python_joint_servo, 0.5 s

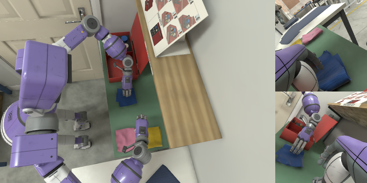R joints 93 58 -72 105 118 -44 -50, 494 -94 172, 9 37 -93, 22 90 38, 29, tips 15 25 124, 21 69 125, 4 69 125, -13 69 122. L joints 119 52 -125 94 -37 42 90, 452 164 31, -1 -10 -99, 8 99 -10, 53, tips 15 -13 124, 21 -81 125, 4 -81 125, -12 -81 122. Torso joints 421. Base. Camera 364 -247 1113, 15 34 -93, 98 -15 11
right.servo_j([1.620, 1.019, -1.250, 1.831, 2.065, -0.763, -0.867])
right.gripper.move(0.029)
right.move_thumb(0.015, 0.025, 0.124)
right.move_index(0.021, 0.069, 0.125)
right.move_middle(0.004, 0.069, 0.125)
right.move_ring(-0.013, 0.069, 0.122)
left.servo_j([2.071, 0.908, -2.175, 1.636, -0.644, 0.734, 1.567])
left.gripper.move(0.053)
left.move_thumb(0.015, -0.013, 0.124)
left.move_index(0.021, -0.081, 0.125)
left.move_middle(0.004, -0.081, 0.125)
left.move_ring(-0.012, -0.081, 0.122)
torso.move(0.421)
base.move(0.000, 0.000, 0.000)

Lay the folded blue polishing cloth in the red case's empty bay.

right.servo_j([1.620, 1.019, -1.250, 1.830, 2.066, -0.764, -0.867])
right.move_middle(0.004, 0.070, 0.125)
left.servo_j([2.057, 0.901, -2.172, 1.625, -0.642, 0.729, 1.558])
left.move_thumb(0.015, -0.012, 0.124)
left.move_index(0.021, -0.080, 0.125)
